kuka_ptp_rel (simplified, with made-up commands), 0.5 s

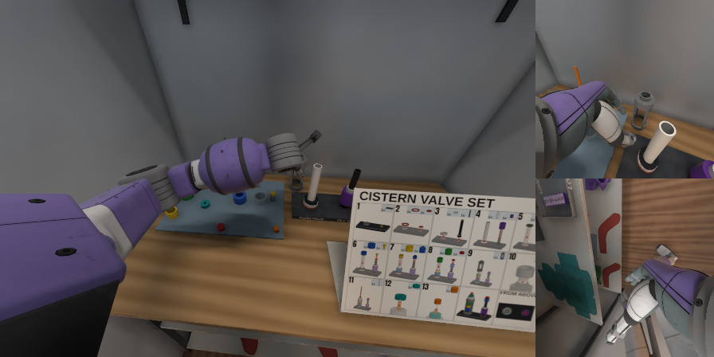R joints -22 30 -9 104 -101 43 -116, 140 -107 677, 11 99 -12, 17 -14 -97, 96, tips 15 -12 123, 21 106 124, 4 106 125, -13 107 122. L joints 78 50 -53 112 22 -91 122, 603 255 1003, 54 -24 -80, -42 -91 -1, 26, tips 15 -18 125, 15 -75 125, 6 -43 74, -10 -40 66. Torso joints 440. Base. Head 35 37. Camera 154 50 1337, 65 45 -61, 57 -82 0

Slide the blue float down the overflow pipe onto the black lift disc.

L: PTP_REL {A1 -3.66, A2 -0.21, A3 -0.75, A4 -1.24, A5 -3.16, A6 1.85, A7 2.37}
